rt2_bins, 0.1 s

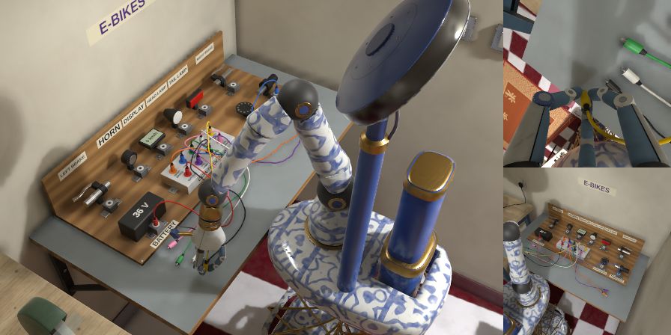R 291 310 52, -3 27 -96, 11 -96 -27, 8, tips 0 -17 146, 8 5 144, -9 5 145. Base. Camera -315 997 1387, 38 -58 -72, -84 -54 -1

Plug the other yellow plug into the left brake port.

0 136 124 144 128 128 130 255 128 128 128 128 128 128 128 128 128 128 128 128
